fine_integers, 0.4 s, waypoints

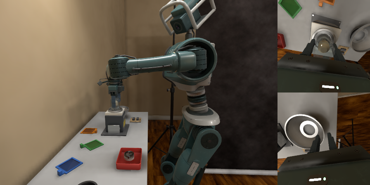R 494 -298 122, -1 -1 -100, 14 -99 1, 25. L 453 0 170, 0 1 -100, 3 -100 -1, 57. Base. Camera 220 909 425, 9 -98 -19, -100 -9 -1
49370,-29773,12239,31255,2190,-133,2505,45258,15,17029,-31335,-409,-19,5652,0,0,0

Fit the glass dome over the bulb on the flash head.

49270,-29817,10246,31256,2190,-131,2505,45255,10,17023,-31342,-413,-23,7151,-3,0,0
